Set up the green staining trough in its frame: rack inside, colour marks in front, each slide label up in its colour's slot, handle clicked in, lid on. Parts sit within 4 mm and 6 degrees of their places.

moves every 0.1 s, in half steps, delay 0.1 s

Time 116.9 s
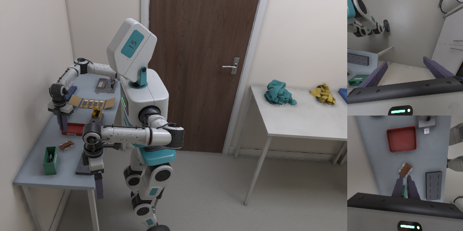C537 R363786572498600499597501475014e377721649 L444743444500600500533500406128e515689463

R479500398500476500500e507498396
R481506399501476498500
R481508401500478500500
R481516407500484500500
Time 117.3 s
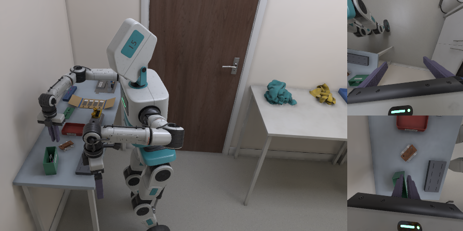C537 R360787549501600500600499493014e378721624 L444743444500600500533500406128e515689463

R481524420499492502500
R486528446
R491524474
R493516494499500502500
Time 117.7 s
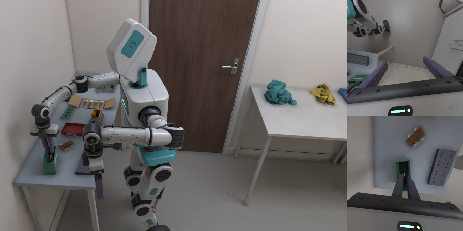C537 R357792533500600501600500499014e387724603 L444743444500600500533500406128e515689463

R496506499
hold
hold
hold
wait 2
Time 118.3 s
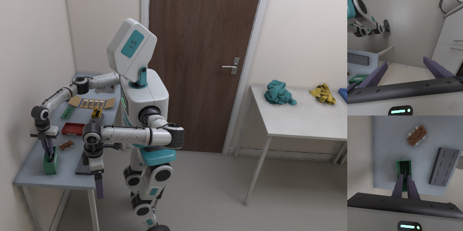C537 R356793533500600500600500499014e387726601 L444743444500600500533500406128e515689463

hold
R502500501
hold
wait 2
R499510502
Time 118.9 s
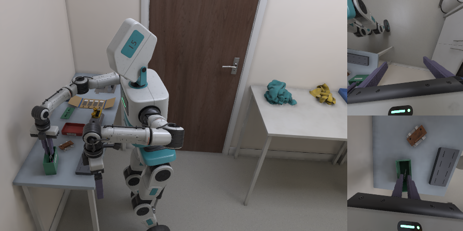C537 R357793533500600500600500499014e387726602 L444743444500600500533500406128e515689463

R499520502
R499526502
R500528500
R500526500
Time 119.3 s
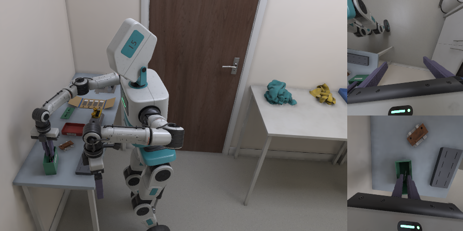C537 R356797534500600500600500499014e387728602 L444743444500600500533500406128e515689463

R500520500
R500512500
hold
hold
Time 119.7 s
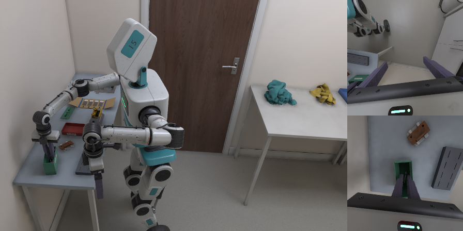C537 R356801533500600500600500499014e387730602 L444743444500600500533500406128e515689463

R500500500498500499486
hold
hold
hold
hold
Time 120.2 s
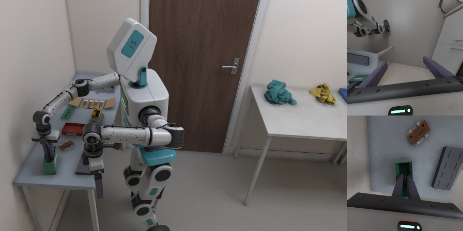C537 R356801534500600500600500499013e387730602 L444743444500600500533500406128e515689463

hold
hold
hold
hold
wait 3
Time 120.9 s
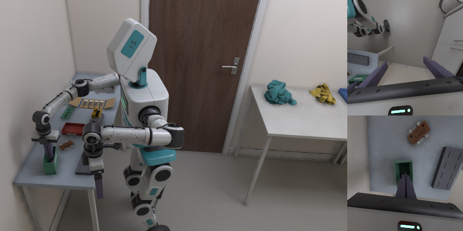C537 R356801534501600499600499499002e387730602 L444743444500600500533500406128e515689463

hold
R500496500
R500494500
R500490500
R500488500
R500488500501502502500
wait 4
R500488500501502502513
hold
hold
hold
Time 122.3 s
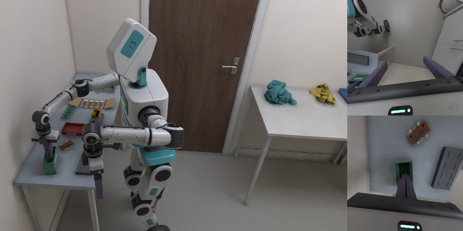C537 R356800533501600499600499499009e387730602 L443743444500600500533500406128e515689463

hold
hold
R502496501
R502482501
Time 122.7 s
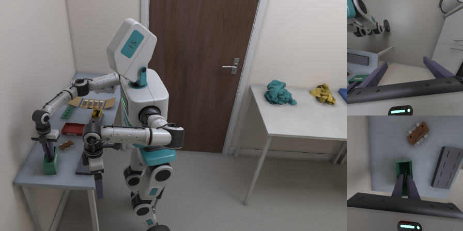C537 R356799533500600500600500498015e387729602 L444743444500600500533500406128e515689463

R500468500e498478501
R500462500e500472500 Le500498500
R500462500
R500470500
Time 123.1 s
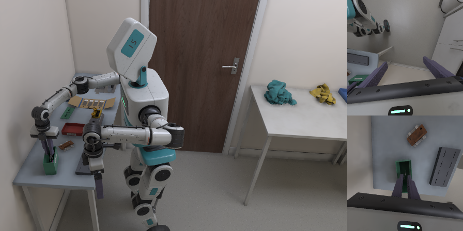C537 R356793533500600500600500498015e387725602 L444743444500600500533500406128e515689463

R500480500
R500492500
hold
hold
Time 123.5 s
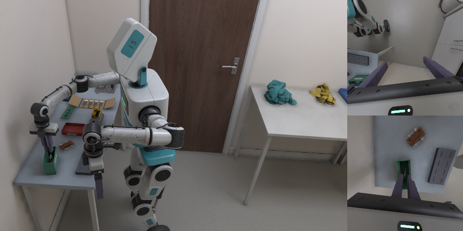C537 R356789533500600500600500498015e387723602 L444743444500600500533500406128e515689463

hold
R499500504 B500500501
L502500499 B500500503
R499500504 L507500498 B500500505
R498500506 L509500498500498500500 B500500507
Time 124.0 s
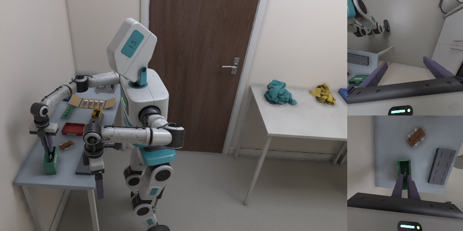C537 R356789533500600500600500498015e387723602 L444743444500600500534500406128e516689463

R495500509500502500500 L509500498 B500500508
R495500511500504500500 L507500498500498500500 B500500510
R494500515500504500500 L507500498 B500500512
R493500517500504500500 L509500498 B500500514
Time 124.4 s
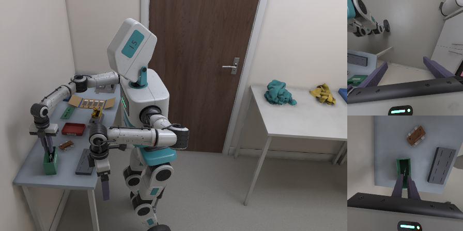C537 R357789532500600500600500500015e385723601 L450743443500600500537500407128e520691464

R490500520500504500500 L509500498500498500500 B500500515
R489500524500504500500 L507500498 B500500517
R488500528500506500500 L506500500 B500500518
R487500530500506500500 L506500500500498500500 B500500519
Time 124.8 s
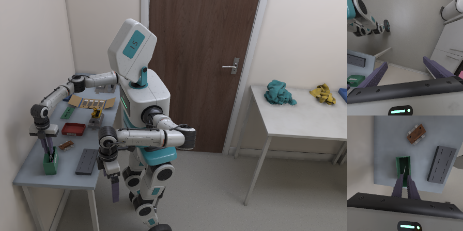C537 R358789530500600500600500501015e382723601 L459743441500600500543500410128e528692466

R487500532500508500500 L506500500 B500500520
R486500534500508500500 L506500500 B500500521
R486500535501508498500 L504500499 B500500522
R485500537501508498500e484494533 L504500499 B500500523
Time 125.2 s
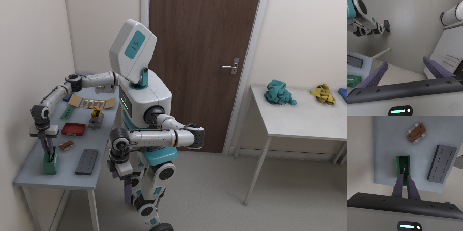C537 R358789529500600500600500502015e377723602 L469743439500600500549500413128e536693469

R483500537500508500500e484492533 L504500499 B500500523
R483498539500508500500 B500500523
R482498541500510500500 L500500500501498498500 B500500523
R482500541500510500500 L500500500 B500500523
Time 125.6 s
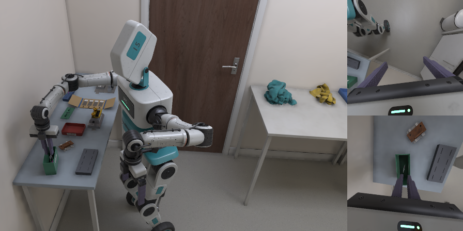C537 R359789528500600500600500503015e373723602 L481743438500600500555500417128e545693473

R482500541500508500500 L500500500500500500500 B500500523
R482500541500508500500 B500500523
R482500541500510500500 B500500523
R482502541502510499500 B500500522
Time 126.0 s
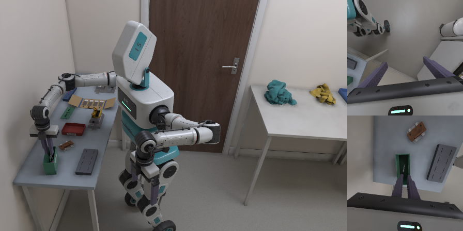C537 R359788528500600499600500503015e368723603 L492743439500600500562500421128e553693477

R483500539502508499500 L498500499 B500500520
R483500537500508500500e489492538 L496500499 B500500519
R483500537500508500500 L494500500 B500500519
R484500535500508500500 L496498501500502500500 B500500518
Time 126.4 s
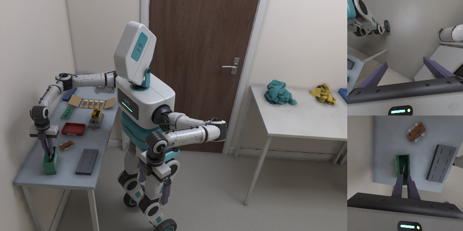C537 R359789529500600500600500502015e364723604 L501743439500600500566500425128e560693482

R486500534500508500500 L496500499 B500500516
R487500532500506500500 L494500498 B500500514
R486500527500506500500 L494500500 B500500513
R488500526501506498500 L494500500500502500500 B500500512
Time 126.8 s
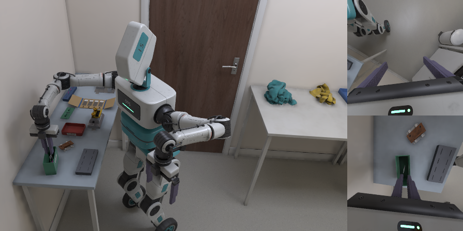C537 R358788530500600500600500502015e361722605 L507743440500600500570500428128e565692485

R491500523501506498500 L492500498 B500500510
R490500520502504501500 L492500498 B500500508
R491500518502504501500 L490500497500502500500 B500500506
R494500515 L490500499 B500500504
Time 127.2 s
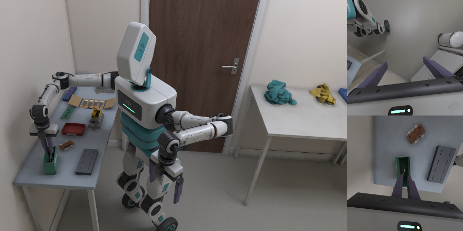C537 R358789531500600500600500501015e359723606 L511743440500600500571500430128e567691487

R495500511500502500500 L492500500500502500500
R495500509 L492500500
R498500508500502500500 L492500498
R498500506 L494500498
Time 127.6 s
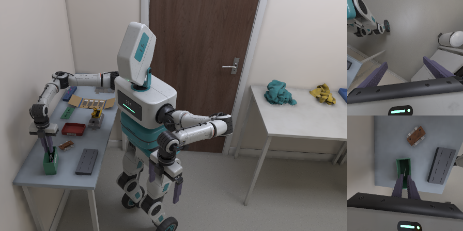C537 R357788532500600500600500500015e359723607 L510743440500600500571500429128e566690487

hold
hold
hold
R499500502504496501540
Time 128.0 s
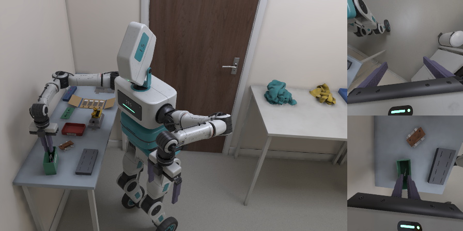C537 R356788533500600500600500499015e358723608 L509743440500600500571500429128e566690487

R498500506510490501540
R497500510518484501540
R498500514524480503540
R496502513524478503532
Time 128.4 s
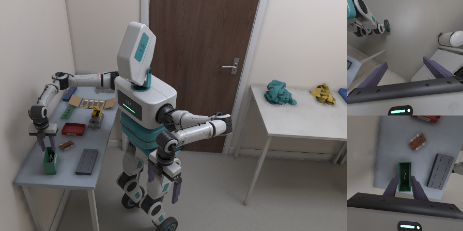C537 R356788535499599510600500508053e359722604 L509743440500600500571500429128e566690487

R496504513522480502500
R497510512514488502500
R498514508506494502500
R499510504
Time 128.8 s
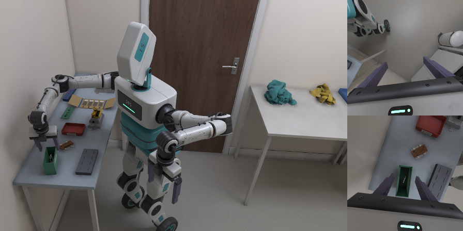C537 R355790538495597523598500520074e362722597 L509743440500600500571500429128e566690487

hold
R500502500
hold
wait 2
R500512500
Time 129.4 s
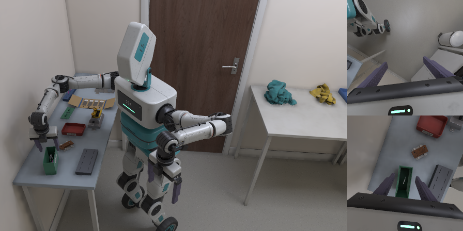C537 R355791538495597524598500521074e361723597 L509743440500600500571500429128e566690487

R498528499
R498540499
R498544499
R500538500
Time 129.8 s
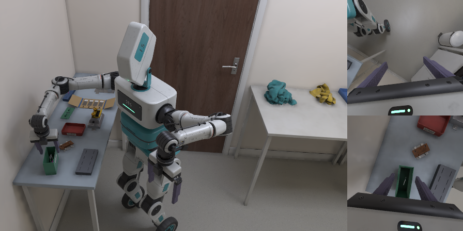C537 R355795538495597524598500521074e361725597 L509743440500600500571500429128e566690487

R500526500
R500512500
hold
hold
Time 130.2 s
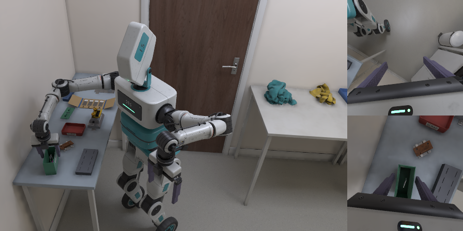C537 R355803538495597524598500521074e362728596 L509743440500600500571500429128e566690487

R500500500500500500476
hold
hold
hold
hold
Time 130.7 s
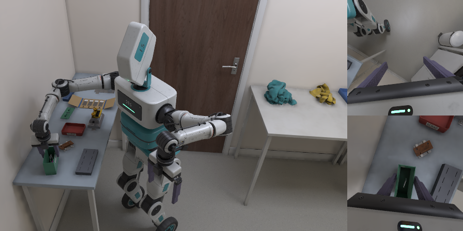C537 R355803538495597524598500521054e362728596 L509743440500600500571500429128e566690487

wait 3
R500500500500504500500
R502500499500508500500
R505500497500512500500
R505500495500518500500e502494492
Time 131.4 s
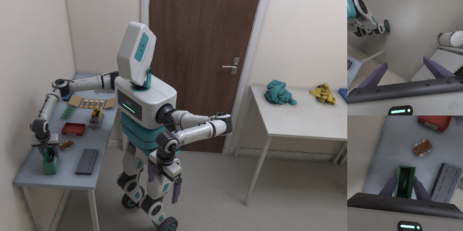C537 R355803538496597524598500518054e362729596 L509743440500600500571500429128e566690487

R504498495500524500500
R504498495500528500500
R504498493500530500500
R507498491500530500500
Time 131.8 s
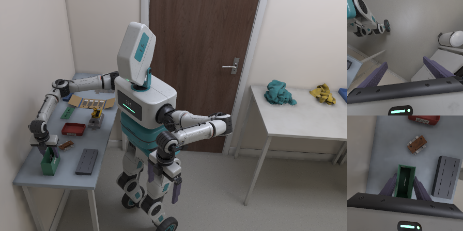C537 R356803537500597524600500500054e362728595 L509743440500600500571500429128e566690487

R505498491500532500500
R501500490500532500500
R500500492500532500500
R500498492500532500500
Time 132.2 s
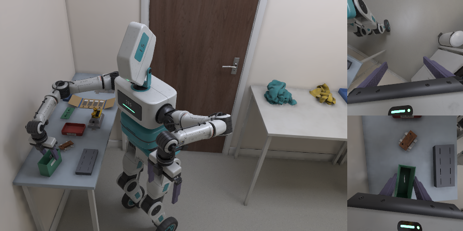C537 R357802535506597524597500476054e363729593 L509743440500600500571500429128e566690487

R500498492500532500500
R498500491500532500500
R496500493499532502500
R495498495499532502500e499496498
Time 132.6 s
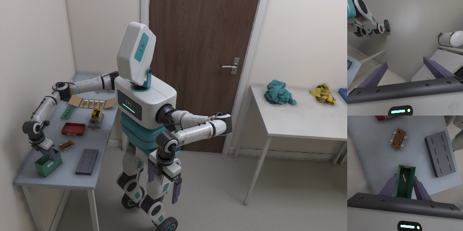C537 R357802533512597522588500452054e364730592 L509743440500600500571500429128e566690487

R493498494500532500500
R491498493500532500500
R493500496500532500500
R492500498498532499500
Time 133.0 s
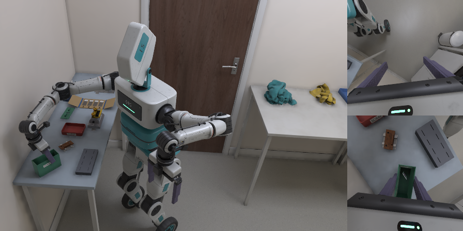C537 R356802531517597518573500432054e364730591 L509743440500600500571500429128e566690487

R490498497498532499500
R490498497500532500500
R490500499500532500500
R489500501500532500500
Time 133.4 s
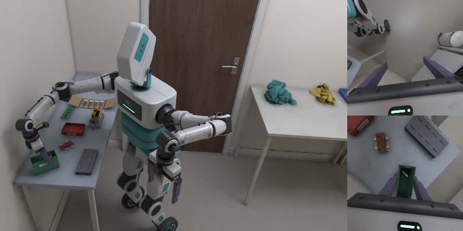C537 R354802531521597513554500416054e363731593 L509743440500600500571500429128e566690487

R489498503500532500500e494496513
R491498504500532500500e493492517
R491498504499532502500
R488498505499530502500
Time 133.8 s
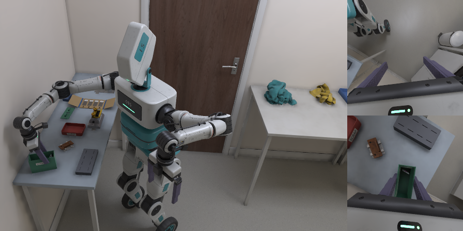C537 R351802531524597508531500405054e362731596 L509743440500600500571500429128e566690487

R490498505500528500500
R491500508500528500500
R494500507500522500500
R496498505500516500500
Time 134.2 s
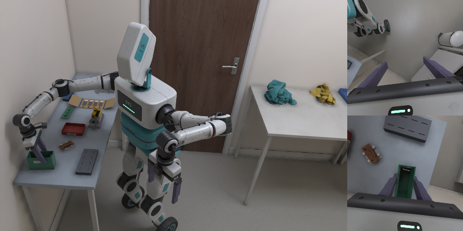C537 R349802533524597502508500400054e360731601 L509743440500600500571500429128e565690487

R498498501500512500500
R498498501500506500500
R499500502500502500500
hold
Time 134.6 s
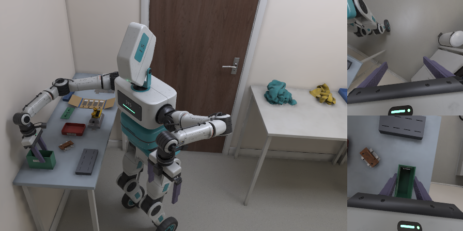C537 R348802533524597500499500400054e360731603 L509743440500600500571500429128e565690487

hold
R500498500
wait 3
R502496499499500504500
R506496500500500508500
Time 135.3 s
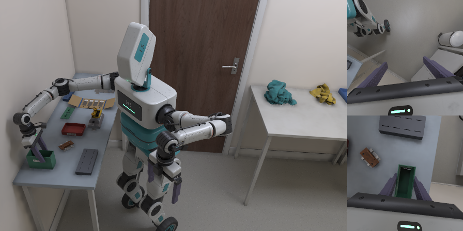C537 R348802533524597500499500400054e359731603 L509743440500600500571500429128e565690487

R506494502501500513500
R506494500500500515500
R506492500500500515500
R508494500502500515500
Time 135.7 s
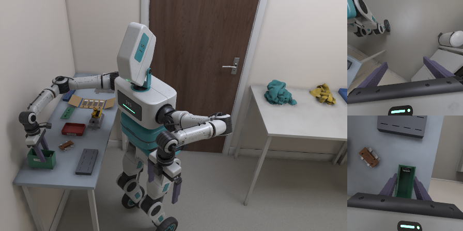C537 R350801533514599500499500400054e359730606 L509743440500600500571500429128e565690487

R508494500500500515500
R508494500500500515500
R508494500500500515500
R508496500500500515500
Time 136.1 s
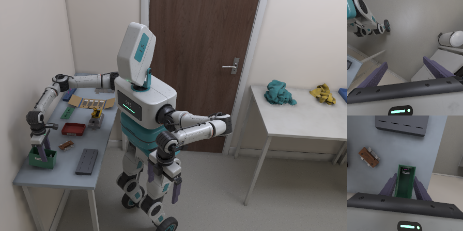C537 R352800533502600500499500400054e358728608 L509743440500600500571500429128e565690487

R508496500500500515500
R508494500502500515500
R511496499502500515500
R511496499500500515500e501486496
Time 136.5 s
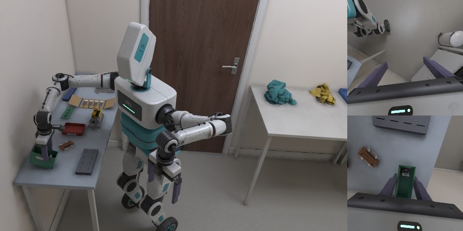C537 R353800533490599500499500400054e358726608 L509743440500600500571500429128e565690487

R510496501500500515500
R508496500500500515500
R511496499500500515500
R510496501502500515500
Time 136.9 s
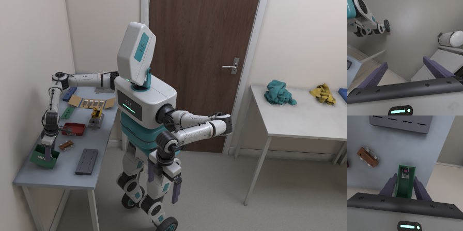C537 R355799533478598500499500400054e359724607 L509743440500600500571500429128e566690487

R510498501502500515500
R510498501501500513500
R510498501500500515500
R511498499500500515500
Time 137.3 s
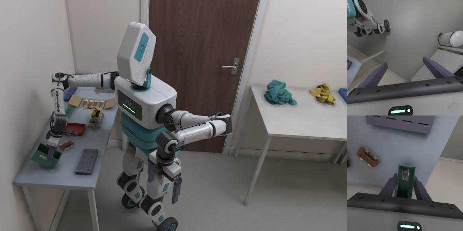C537 R357799533466594500499500400054e359723604 L509743440500600500571500429128e566690487

R511498499500500515500
R510498501500500515500
R510498501500500515500
R511500499502500513500
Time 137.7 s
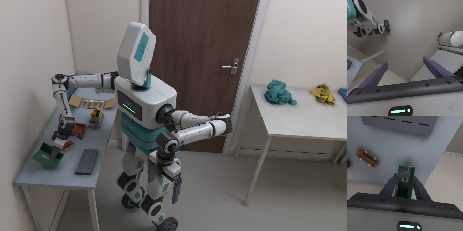C537 R360799533455589500499500400054e360723601 L509743440500600500571500429128e566690487

R511500499502500513500
R510500501500500515500
R510500501500500515500
R510502501500500515500e512496472
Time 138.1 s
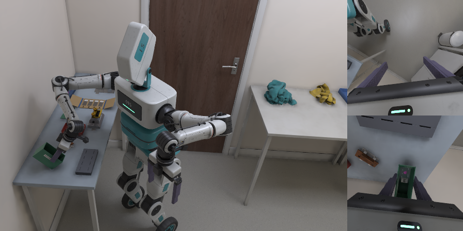C537 R361800533445583501499500400054e362723596 L509743440500600500571500429128e566690487

R510502501500500515500
R510502501500500515500
R510502501500500515500
R511502499502500515500
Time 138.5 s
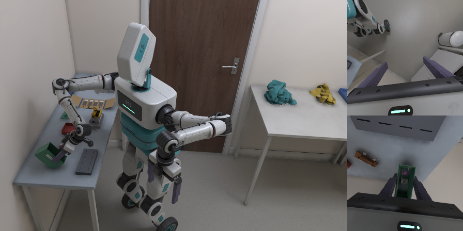C537 R363800533435576500499500400054e364723590 L509743440500600500571500429128e565690487

R509502498502500515500
R508504500500500515500
R508504500500500515500
R508504500500500515500
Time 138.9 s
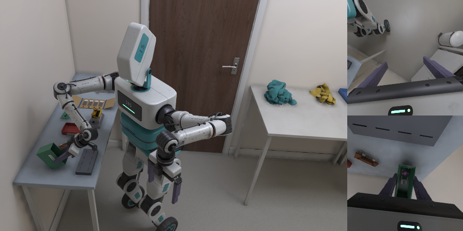C537 R365801533426568501499500400054e368725584 L509743440500600500571500429128e565690487

R506504500500500515500
R506504500500500515500
R508506500499500516500
R506506500501500517500
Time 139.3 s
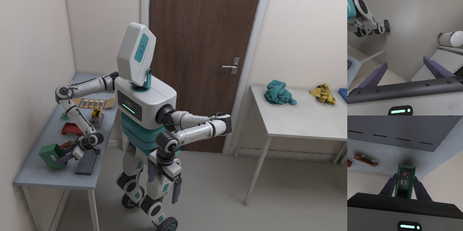C537 R367802533419559501499500400054e371728578 L509743440500600500571500429128e565690487

R506506500502500515500
R504504501501500513500
R504504501499500510500
R502502501500500508500
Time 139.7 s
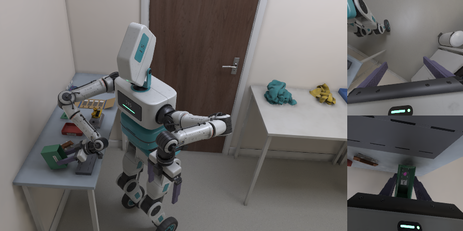C537 R368804533413549501499500400054e375732573 L509743440500600500571500429128e565690487

R500502500500500506500
hold
hold
hold
